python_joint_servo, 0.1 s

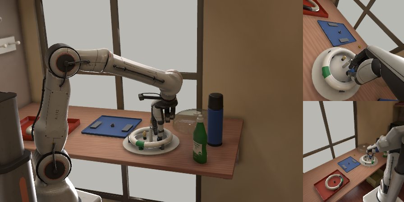R joints 39 6 108 20 74 -113, 516 -195 825, -1 1 -100, 81 59 0, 10, tips 21 50 176, 34 81 178, 9 82 178, -14 57 93, -30 56 84. Torso joints 278. Base. Camera -749 -806 1433, 85 43 -31, 44 -90 -3
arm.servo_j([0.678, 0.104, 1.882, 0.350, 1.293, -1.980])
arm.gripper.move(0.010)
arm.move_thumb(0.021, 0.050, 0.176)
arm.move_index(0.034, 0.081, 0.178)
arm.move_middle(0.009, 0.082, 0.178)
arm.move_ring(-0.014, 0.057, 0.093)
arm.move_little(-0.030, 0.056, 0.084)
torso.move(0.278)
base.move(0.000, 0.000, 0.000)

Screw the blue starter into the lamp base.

arm.servo_j([0.663, 0.027, 1.973, 0.413, 1.109, -1.739])
arm.gripper.move(0.000)
arm.move_thumb(0.022, 0.058, 0.174)
arm.move_index(0.032, 0.078, 0.177)
arm.move_middle(0.009, 0.077, 0.176)
arm.move_ring(-0.014, 0.057, 0.090)
arm.move_little(-0.029, 0.056, 0.080)
